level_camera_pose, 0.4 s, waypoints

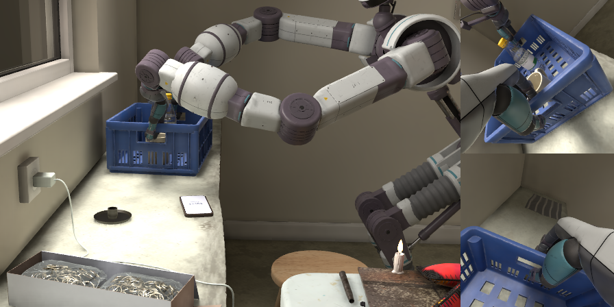R -204 399 2245, -24 97 3, 9 -1 100, 13, tips 22 41 153, 30 74 155, 6 74 154. L -240 395 1858, -24 97 2, -9 0 -100, 17, tips 22 -40 153, 30 -77 154, 6 -77 154. Camera 1181, 1 24 97, 100 -2 0
R449600811476597503509499600013t500500500i500500500m500500500 L440599715476597502491500400017t500500500i500500500m500500500

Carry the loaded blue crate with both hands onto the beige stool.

R449600811476597503509499600000t500508500i500492500m500492500 L440599715476597502491500400004t500494500i500508500m500506500
